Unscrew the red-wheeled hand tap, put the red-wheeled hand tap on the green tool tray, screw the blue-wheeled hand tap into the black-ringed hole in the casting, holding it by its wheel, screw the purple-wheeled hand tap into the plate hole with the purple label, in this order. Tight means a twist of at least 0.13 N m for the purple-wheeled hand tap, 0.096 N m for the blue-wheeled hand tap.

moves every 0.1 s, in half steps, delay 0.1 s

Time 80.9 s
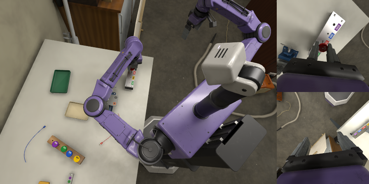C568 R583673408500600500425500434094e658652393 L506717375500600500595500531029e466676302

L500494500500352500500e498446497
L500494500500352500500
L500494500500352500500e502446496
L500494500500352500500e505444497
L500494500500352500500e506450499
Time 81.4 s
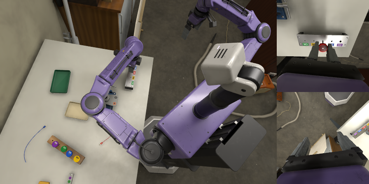C568 R583673408500600500425500434094e658652393 L506717375500600500522500598029e466665301

L500494500498352501500
L499494498498350501500e512442497
L499494498500350500500
L500494500500350500500e517446497
L500494500500352500500
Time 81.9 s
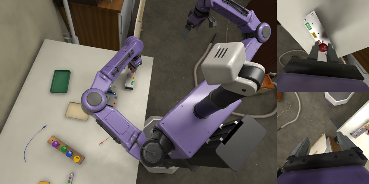C568 R583673408500600500425500434094e658652393 L506717375500600500426500567029e467654301

L500494500500352500500e521450500
L500494500500352500500
L500494500500352500500e527446498
L500494500500352500500
L499494498500352500500e535446500
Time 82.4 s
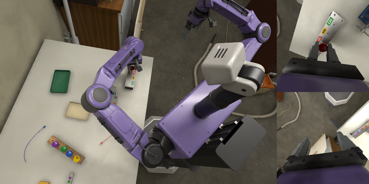C568 R583673408500600500425500434094e658652393 L506717375500600500405500470029e472643301

L500494500500352500500
L500494500500352500500e542448501
L500494500500352500500
L500494500501352502500e549452501
L500494500499376503500
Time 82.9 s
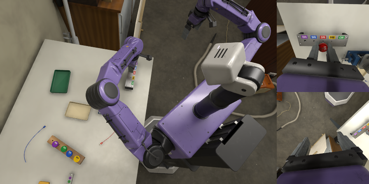C568 R583673408500600500425500434094e658652393 L506717375501600500478500403029e480633301

L500494500499420503500
hold
hold
hold
hold
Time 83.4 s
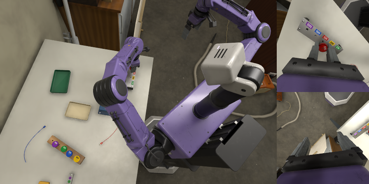C568 R583673408500600500425500434094e658652393 L506717375500600500533500406029e486627301

L500496500500500500511
hold
hold
L499500498
L499500498500508500500
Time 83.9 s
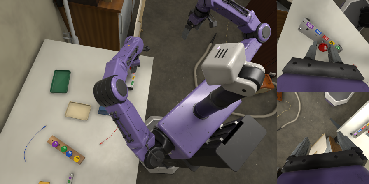C568 R583673408500600500425500434094e658652393 L506717375500600500533500406040e486627301

L499500498500548500500
L501502497500592500500e461530497
L500502500500628500500
L500502500500642500500e447552496
L498500501500646500500
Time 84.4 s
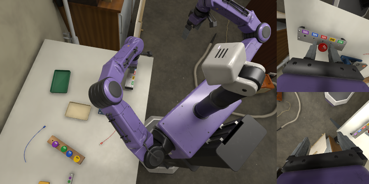C568 R583673408500600500425500434094e658652393 L506717375500600500484500401040e482631301

L500500500500648500500e455556499
L500500500500648500500
L500502500500648500500e463558501
L499502498500648500500
L500502500500648500500e472556500
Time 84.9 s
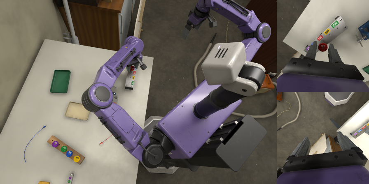C568 R583673408500600500425500434094e658652393 L506717375500600500407500464040e473641301

L500500500500648500500e475556501
L500500500500648500500
L500500500500648500500e482554501
L500500500500648500500e486556504
L500502500501648502500
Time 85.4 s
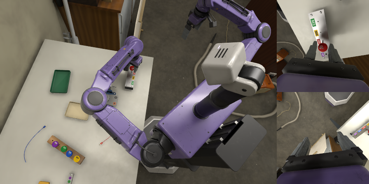C568 R583673408500600500425500434094e658652393 L506717375500600500422500562040e468652301

L500500500500648500500e490554503
L499502498501648502500e492552502
L499500498500648500500e493558504
L499502498501648502500
L500500500500648500500e499556505
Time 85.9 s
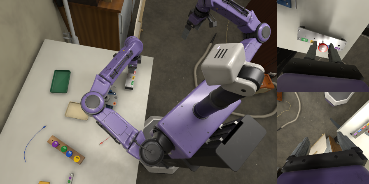C568 R583673408500600500425500434094e658652393 L506717375500600500515500599040e466664301

L500502500500648500500
L500500500500648500500e507558508
L500500500500648500500
L500502500500648500500e507552505
L500502500500648500500e510552506
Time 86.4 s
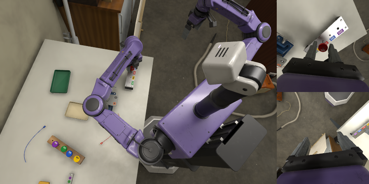C568 R583673408500600500425500434094e658652393 L506717375500600500593500537040e466675302

L500502500500648500500
L500500500500648500500e515552505
L500500500500640500500
L500500500500602500500
L500500500500556500484
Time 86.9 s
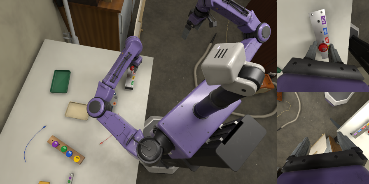C568 R583673408500600500425500434094e658652393 L506717375500600500580500440040e468685303

L500500500
hold
hold
L500500500500492500500
L500500500500454500493e496492498
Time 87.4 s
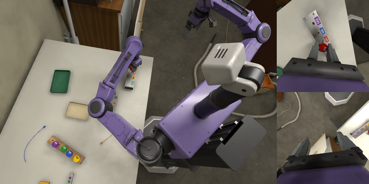C568 R583673408500600500425500434094e658652393 L506717375500600500570500428029e469687304

L500498500500410500504
L500498500500372500500e485458495
L500498500501358502500
L500496500501352502500e488448495
L500496500500352500500
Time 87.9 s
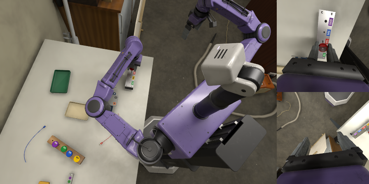C568 R583673408500600500425500434094e658652393 L506717375500600500599500489029e467681303

L500496500500352500500e491444496
L500496500500352500500e494446497
L500496500498352501500
L500496500500352500500e500444496
L499496498500352500500e501446497
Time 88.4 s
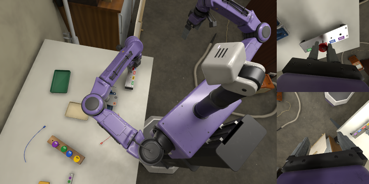C568 R583673408500600500425500434094e658652393 L506717375500600500559500581029e466671302

L500496500500352500500
L500496500500352500500e505446497
L500496500500350500500
L500496500500350500500e511448498
L500496500500352500500
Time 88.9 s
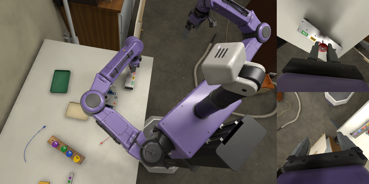C568 R583673408500600500425500434094e658652393 L506717375500600501460500592029e466660301

L499496498500352500500e515448498
L499496498500352500500
L500496500500352500500e522446499
L500496500500352500500
L500496500499352498500e528446500
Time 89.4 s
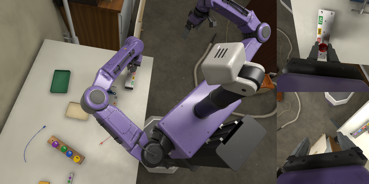C568 R583673408500600500425500434094e658652393 L506717375500600500401500512029e469648300

L500496500499352498500e531446501
L500496500500352500500e532448500
L500496500500352500500
L500496500500350500500e539448500
L499496498500350500500
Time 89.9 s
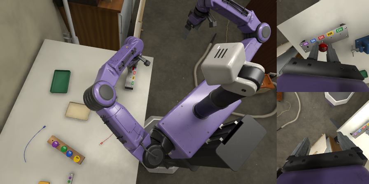C568 R583673408500600500425500434094e658652393 L506717375500600500440500420029e476638301

L499496498500352500500e548450502
L499496498501360502500
L499496498499398503500
hold
hold
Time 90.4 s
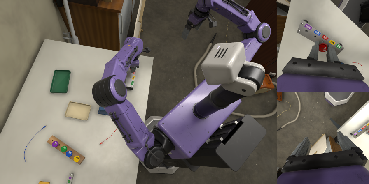C568 R583673408500600500425500434094e658652393 L506717375500600500528500404029e485628301

L500496500500496500500
hold
hold
L500496500500500500511
hold
hold
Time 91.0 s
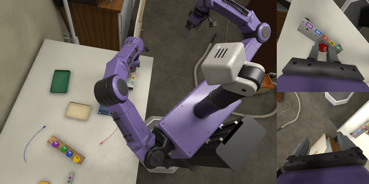C568 R583673408500600500425500434094e658652393 L506717375500600500532500405034e487627301

hold
L499500498500524500500e483512498
L499500498500570500500
L499500498500612500500e451540496
L500502500500636500500
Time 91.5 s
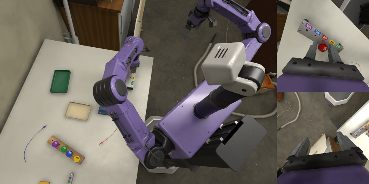C568 R583673408500600500425500434094e658652393 L506716375500600500521500402040e485628301

L500502500500644500500e450554497
L500500500500648500500
L500500500500648500500e457556497
L498500501500648500500
L500502500500648500500e466558501
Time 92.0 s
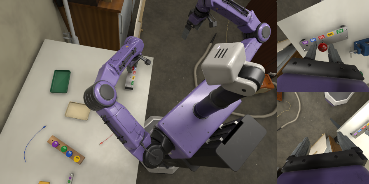C568 R583673408500600500425500434094e658652393 L506716375500600500429500429040e475638300

L500502500500648500500
L500502500500648500500e473558502
L500500500500648500500
L500500500500648500500e479560503
L499500498500648500500
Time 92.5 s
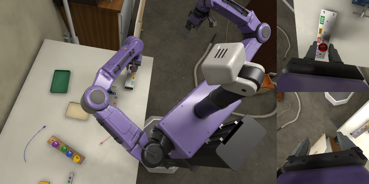C568 R583673408500600500425500434094e658652393 L506717375500600500403500525040e469649300

L499502498500648500500e486556504
L500500500501648502500e489556504
L500500500501648502500
L500500500501648502500e493554504
L500502500500648500500
